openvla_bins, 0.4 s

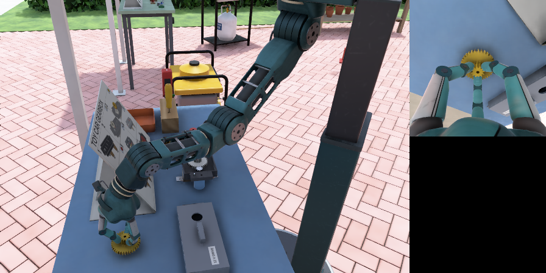R -207 259 852, -1 84 54, 95 -16 28, 18, tips 0 -17 152, 15 9 152, -15 9 153. Base. Camera 727, 1 -84 -54

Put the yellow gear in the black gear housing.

128 116 121 128 128 128 5 128 128 128 128 128 128 128 128 128 128 128 128
